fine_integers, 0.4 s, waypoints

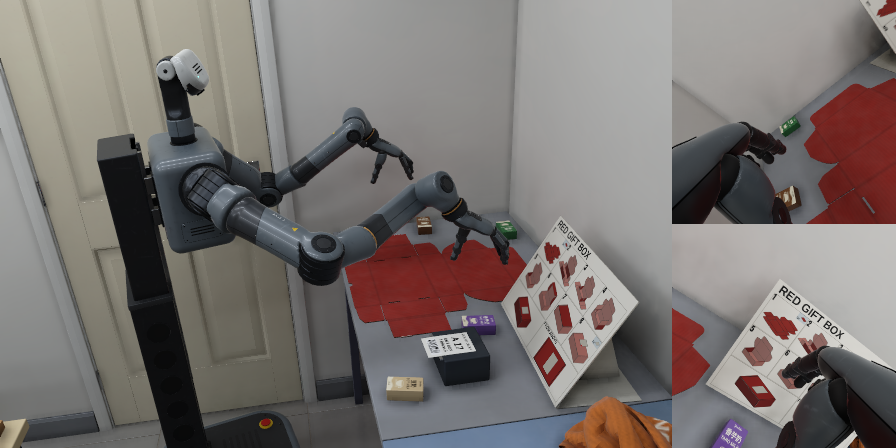R 688 -347 1008, 0 0 -100, 92 -39 0, 96, tips 17 -13 122, 29 106 123, 6 107 125, -18 107 121. L 673 149 1051, 1 2 -100, -98 18 -1, 96, tips 17 13 122, 29 -106 123, 6 -107 125, -18 -107 121. Base. Camera -36 -1530 1770, 26 86 -43, 94 -33 -8
68840,-34701,100791,-26149,-17402,54,9600,1686,-1267,12195,2906,10599,12348,560,10692,12459,-1797,10682,12107,67261,14938,105124,-19999,23929,116,9600,1693,1268,12195,2907,-10605,12346,560,-10701,12456,-1799,-10698,12102,0,0,0

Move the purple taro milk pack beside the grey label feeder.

68850,-34674,91473,-26152,-17403,56,9600,1683,-1258,12197,2905,10593,12350,560,10686,12460,-1797,10676,12109,67215,14913,95908,-19997,23926,121,9600,1683,1260,12197,2905,-10594,12350,560,-10686,12460,-1800,-10704,12098,-1,-1,-1
